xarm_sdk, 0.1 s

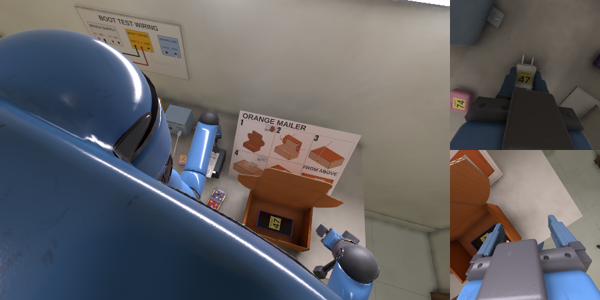R 353 -162 956, 42 0 -91, 0 -100 0, 94. L 409 446 840, 16 19 -97, 76 -65 0, 37. Base. Camera 48 44 1680, 38 33 -87, 67 -74 1
right.set_servo_cartesian([352.7, -162.2, 955.8, -180.0, -25.0, 0.1])
right.set_gripper_position(850)
left.set_servo_cartesian([409.0, 445.6, 839.7, 179.8, -14.3, 49.8])
left.set_gripper_position(332)
base.move(0.0, 0.0, 0.0)

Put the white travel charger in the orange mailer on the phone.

right.set_servo_cartesian([352.8, -162.0, 955.7, -180.0, -25.0, 0.1])
left.set_servo_cartesian([409.1, 445.5, 843.7, 179.9, -14.3, 49.8])
left.set_gripper_position(0)
base.move(0.1, 0.2, 0.0)
